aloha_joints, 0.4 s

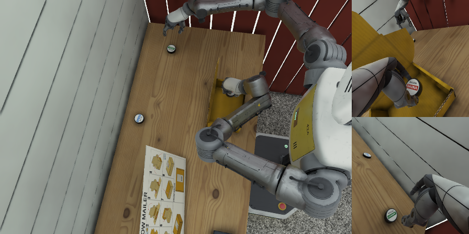R joints 27 67 -29 85 83 -39 -17, 696 -507 146, 19 8 -98, 89 41 21, 42, tips 12 11 134, 16 91 136, 7 47 80, -11 43 72. L joints 75 -5 -102 106 29 -91 116, 364 -250 92, 0 0 -100, -94 34 0, 30, tips 13 -17 134, 17 -78 136, 7 -48 68, -11 -46 60. Torso joints 781. Base. Camera 428 355 1388, 13 -31 -94, -98 -18 -7
[1.302, -0.081, -1.785, 1.858, 0.510, -1.583, 2.029, 0.29, 0.013, -0.017, 0.134, 0.017, -0.078, 0.136, 0.007, -0.048, 0.068, -0.011, -0.046, 0.060, 0.479, 1.161, -0.508, 1.483, 1.451, -0.684, -0.289, 0.41, 0.012, 0.011, 0.134, 0.016, 0.091, 0.136, 0.007, 0.047, 0.080, -0.011, 0.043, 0.072, 0.781, 0.000, 0.000, 0.000]

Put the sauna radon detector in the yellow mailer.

[1.058, -0.098, -1.802, 1.707, 0.310, -1.554, 1.888, 0.14, 0.014, -0.033, 0.132, 0.017, -0.064, 0.133, 0.007, -0.048, 0.068, -0.011, -0.045, 0.061, 0.479, 1.160, -0.508, 1.481, 1.452, -0.684, -0.291, 0.41, 0.012, 0.010, 0.134, 0.016, 0.091, 0.136, 0.007, 0.047, 0.080, -0.011, 0.043, 0.071, 0.781, 0.000, 0.000, 0.000]
